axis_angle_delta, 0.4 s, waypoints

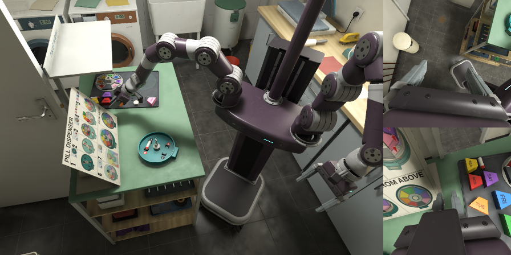R 291 -726 87, 46 -54 -71, -76 -64 0, 21. L 350 259 308, 33 -28 -90, -64 -77 1, 94. Base. Camera 817 65 1009, -54 -30 -79, -53 84 4

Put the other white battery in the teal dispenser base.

right position: 0.0 0.0 0.0; rotation: 0.99 0.15 -0.01 0.1
left position: 0.0 0.0 0.0; rotation: 1.00 0.04 -0.03 0.1
base: -1.0 -1.6 0.0
